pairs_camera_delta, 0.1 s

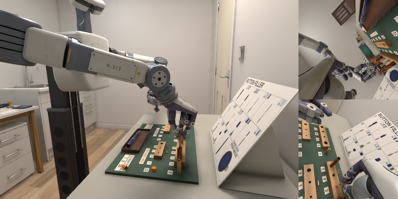R 101 112 570, 4 98 19, 85 -14 51, 1, tips 15 38 123, 24 51 125, 6 56 125, -10 43 56, -22 42 51. L 71 5 722, 60 13 -79, 80 -14 59, 30, tips 15 -24 124, 24 -69 126, 6 -69 125, -10 -40 66, -22 -39 60. Base. Camera 1121, -3 -98 -18

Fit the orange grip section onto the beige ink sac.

R: position x=+0 y=+0 z=+0 rotation rx=+0.0 ry=+0.0 rz=-0.3 grip=-1 thumb thumb_x=+0 thumb_y=+10 thumb_z=-4 index index_x=-1 index_y=-3 index_z=-1 middle middle_x=+0 middle_y=-9 middle_z=-4 ring ring_x=+0 ring_y=+0 ring_z=+0 little little_x=+0 little_y=+0 little_z=+0 | L: position x=+0 y=+0 z=+0 grip=+1 thumb thumb_x=+0 thumb_y=+0 thumb_z=+0 index index_x=+0 index_y=+0 index_z=+0 ring ring_x=+0 ring_y=+1 ring_z=+0 little little_x=+0 little_y=+0 little_z=+0 | base forward=+0 left=+0 turn_left=+0.0
